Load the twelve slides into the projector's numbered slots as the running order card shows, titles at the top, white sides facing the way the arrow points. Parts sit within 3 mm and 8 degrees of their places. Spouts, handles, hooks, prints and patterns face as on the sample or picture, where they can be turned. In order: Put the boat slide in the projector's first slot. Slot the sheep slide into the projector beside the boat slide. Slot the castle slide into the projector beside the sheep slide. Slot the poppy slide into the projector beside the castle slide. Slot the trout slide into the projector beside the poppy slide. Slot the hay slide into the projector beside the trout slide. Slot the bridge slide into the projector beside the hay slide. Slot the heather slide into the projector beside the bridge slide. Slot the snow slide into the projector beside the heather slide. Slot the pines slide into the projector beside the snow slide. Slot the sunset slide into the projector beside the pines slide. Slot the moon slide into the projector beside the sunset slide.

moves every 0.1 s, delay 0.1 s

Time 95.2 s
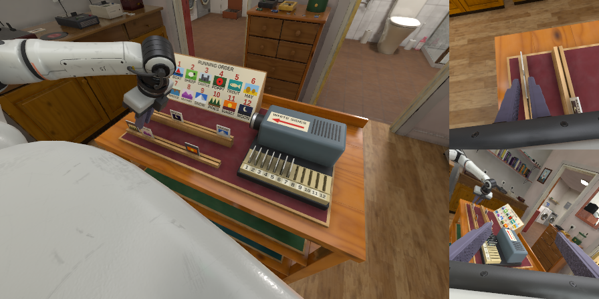C549 R592526257452507587578459547128e598590184 L435595362451584524544500590018e397531321 E539549

hold
hold
L500506501
L499511501
L499513501
L499513500500499500482
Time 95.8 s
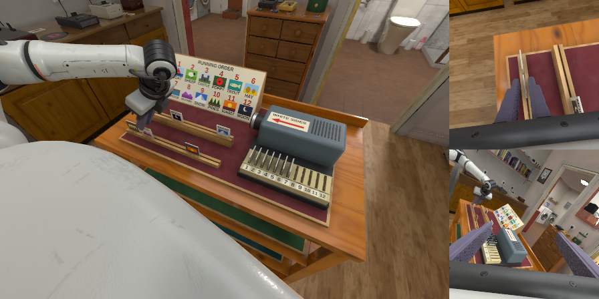C549 R592526257452507587578459547128e598590184 L435598362451584524544500590018e398531321 E539549

L500510500
L500506500
L500502500
hold
hold
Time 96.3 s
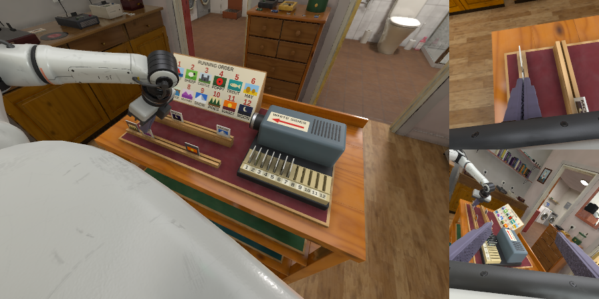C549 R592526257452507587578459547128e598590184 L435601362451584524543500590001e398531322 E539549

hold
hold
hold
hold
hold
L500492500
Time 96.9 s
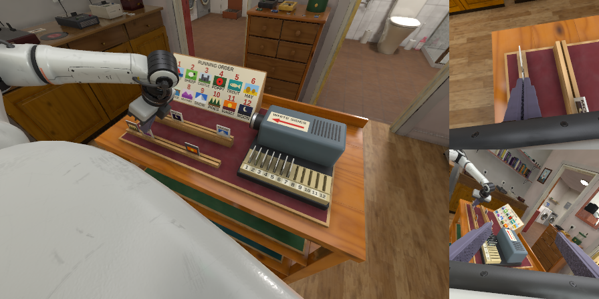C549 R592526257452507587578459547128e598590184 L435601362451584523543500590001e398531321 E539549

L500482500500501500500
L500469500500504500500
L500462500500506500500
L501470500500507500500
L503481500500507501500
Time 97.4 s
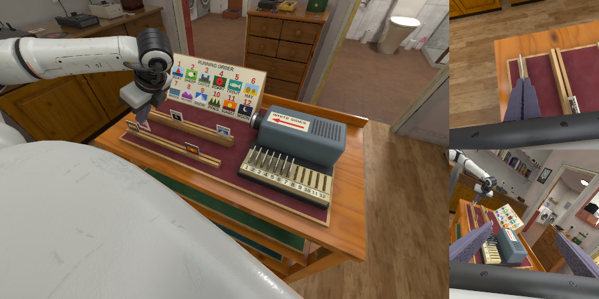C549 R592526257452507587578459547128e598590184 L435587362453584527549499587001e395532319 E539549

L503487499500506501500
L503488499500506500500
L508489497500508500500
L520491493500512500500e505491503
L532494489500514500500e511482509
